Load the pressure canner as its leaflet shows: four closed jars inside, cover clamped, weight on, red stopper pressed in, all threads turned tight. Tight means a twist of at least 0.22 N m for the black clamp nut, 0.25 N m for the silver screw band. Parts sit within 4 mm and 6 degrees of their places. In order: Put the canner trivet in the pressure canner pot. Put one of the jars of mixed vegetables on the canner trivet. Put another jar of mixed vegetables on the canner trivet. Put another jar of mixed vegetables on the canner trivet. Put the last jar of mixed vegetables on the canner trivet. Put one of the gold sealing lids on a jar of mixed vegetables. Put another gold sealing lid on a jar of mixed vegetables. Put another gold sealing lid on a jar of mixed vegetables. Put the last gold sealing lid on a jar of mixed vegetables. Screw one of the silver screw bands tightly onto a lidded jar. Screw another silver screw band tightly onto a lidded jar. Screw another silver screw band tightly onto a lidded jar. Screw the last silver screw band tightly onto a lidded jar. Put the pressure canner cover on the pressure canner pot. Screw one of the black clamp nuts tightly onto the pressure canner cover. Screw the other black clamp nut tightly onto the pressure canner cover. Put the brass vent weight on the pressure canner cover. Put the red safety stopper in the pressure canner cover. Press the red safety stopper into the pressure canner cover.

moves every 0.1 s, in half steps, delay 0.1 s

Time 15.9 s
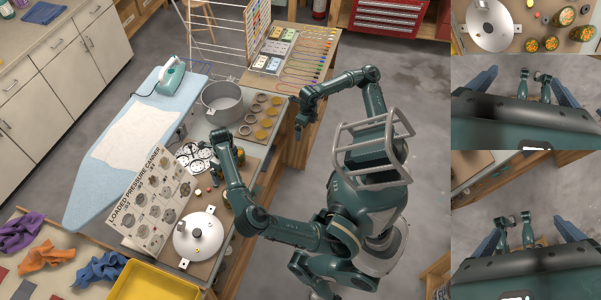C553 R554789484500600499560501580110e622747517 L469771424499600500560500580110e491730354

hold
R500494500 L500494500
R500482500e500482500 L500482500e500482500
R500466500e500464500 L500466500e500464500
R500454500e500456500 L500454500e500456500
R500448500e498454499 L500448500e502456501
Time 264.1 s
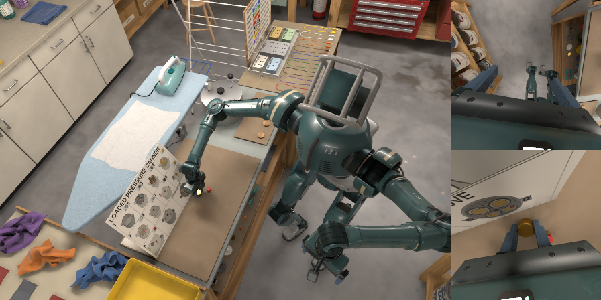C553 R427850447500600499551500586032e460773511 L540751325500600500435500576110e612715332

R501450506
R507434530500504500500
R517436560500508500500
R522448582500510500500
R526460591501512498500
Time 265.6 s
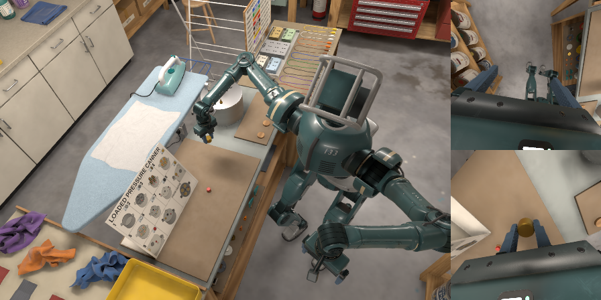C553 R443819509500600499572500570032e497746555 L540751325500600500435500576110e612716332

R526468594500512500500e575476523
R525468596501512498500e569482517
R525468596501512498500
R525468596500512500500
R523466595500512500500
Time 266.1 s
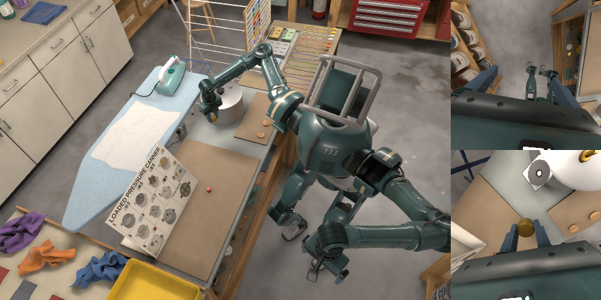C553 R450810535501600499579500561032e517741562 L540751325500600500435500576110e612715332

R523466595502512501500
R525468596502512501500e544494501
R526470594500512500500e535498501
R523490585501510498500e528504501
R518510570501508498500e516504501
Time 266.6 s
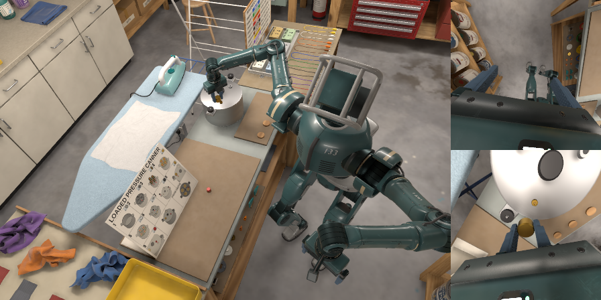C553 R456802561500600499586501552032e531738563 L540751325500600500435500576110e612715332

R511526540e506506501
R504530512500502500500
R500520500
hold
hold
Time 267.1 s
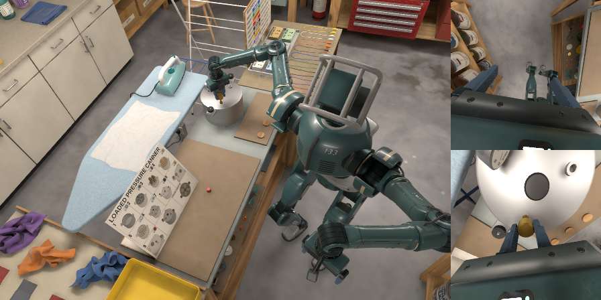C553 R458808568500600499587500549032e533740563 L540751325500600500435500576110e612715332

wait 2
R498514499
R498528499
R498530499
R500524500
R500516500500500500504
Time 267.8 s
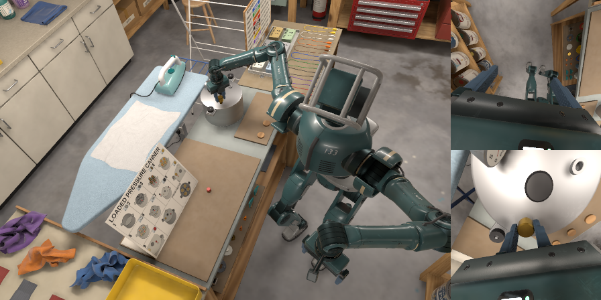C553 R458812568500600499587500549032e532741563 L540751325500600500435500576110e612715332

R500508500
hold
hold
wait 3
R500500500500500500510
hold
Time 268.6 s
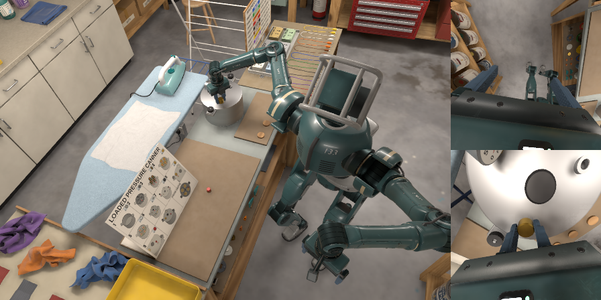C553 R458815568500600499587500549032e531742563 L540751325500600500435500576110e612715332

hold
hold
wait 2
R500474500
R500446496500500500496
R495434474e509484496
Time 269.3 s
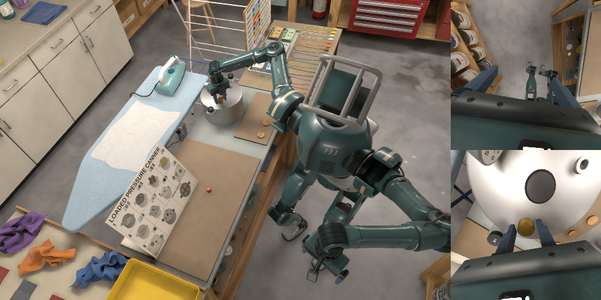C553 R458813568500600499587500549042e531741563 L540751325500600500435500576110e612715332

R491440447e499488497
R486474421
R484512405
R484530398500500500500
R483530395
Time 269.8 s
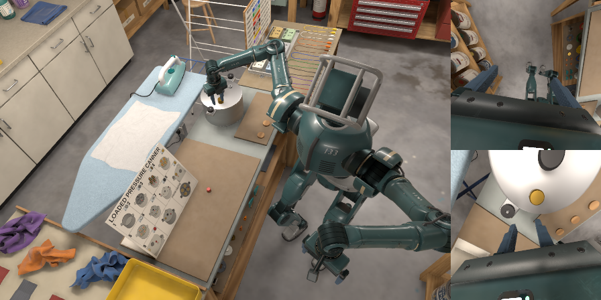C553 R455803552500600499587500549038e529738562 L540751325500600500435500576110e612715332

R483530395e452510498
R482530397e441518496
R482530397499500502500
R483530395
R485528396
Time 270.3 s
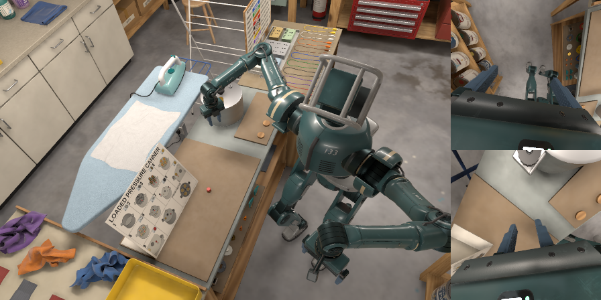C553 R451811523500600499587500549038e514740561 L540751325500600500436500576110e612715332

R482528397
R482530397
R482530397
R484530398
R482528397
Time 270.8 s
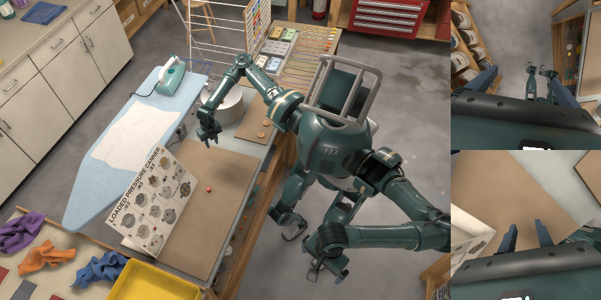C553 R446820495500600499587500549038e492747553 L540751325500600500435500576110e612715332

R482528397
R482530397
R482530397501500503500
R482532400
R486542413
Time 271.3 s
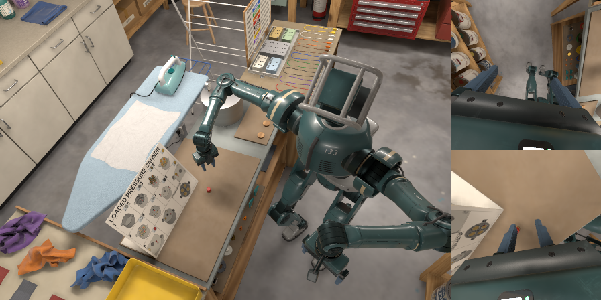C553 R442828466500600500587500549038e471760535 L540751325500600500435500576110e612715332

R488552432e465528436
R494550461e480520460
R497538486
R500522500
hold
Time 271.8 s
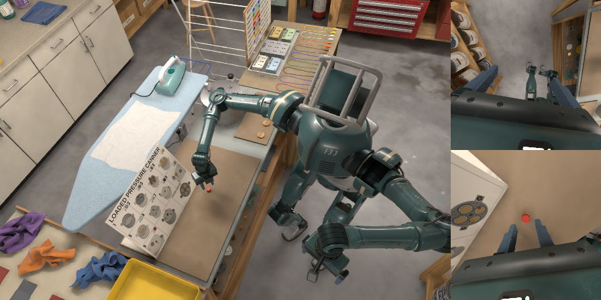C553 R439840451500600500587500549038e463768521 L540751324500600500435500576110e612716332

hold
hold
hold
R499520502
R499540502
R500542500
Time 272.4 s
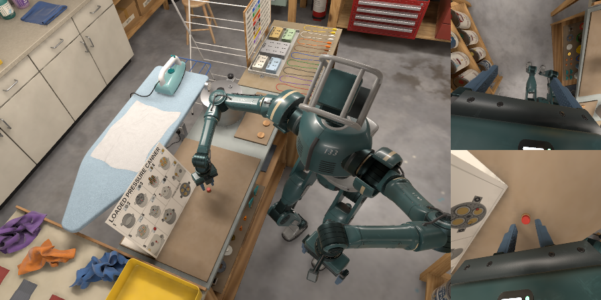C553 R439842451499600500587501549038e463768521 L540751325500600500435500576110e612716332

R500534500
R500518500
R500506500
hold
R500500500500500500471
hold
